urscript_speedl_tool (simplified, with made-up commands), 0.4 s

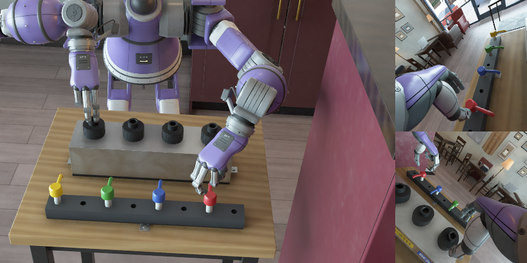R -217 781 1049, 0 100 0, 16 0 -99, 70, tips 15 4 124, 24 89 125, 6 89 125, -10 40 66. L 76 840 865, 0 100 0, 71 0 70, 46, tips 15 -16 124, 23 -77 125, 7 -77 125, -10 -40 66. Base. Camera 1789, 3 63 78, 100 -5 0

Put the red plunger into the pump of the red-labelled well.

right: speedl(in_tool([0.000, 0.000, 0.000, 0.00, 0.00, 0.00]), a=5)
right: rq_move(67)
right: set_thumb([0.000, 0.000, 0.000])
right: set_index([0.000, 0.000, 0.000])
right: set_middle([0.000, 0.000, 0.000])
right: set_ring([0.000, 0.000, 0.000])
left: speedl(in_tool([-0.003, -0.001, 0.020, 0.00, 0.00, 0.00]), a=5)
left: rq_move(133)
left: set_thumb([0.000, 0.000, 0.000])
left: set_index([0.000, 0.000, 0.000])
left: set_middle([0.000, 0.000, 0.000])
left: set_ring([0.000, 0.000, 0.000])
set_base([0.000, 0.000, 0.000])
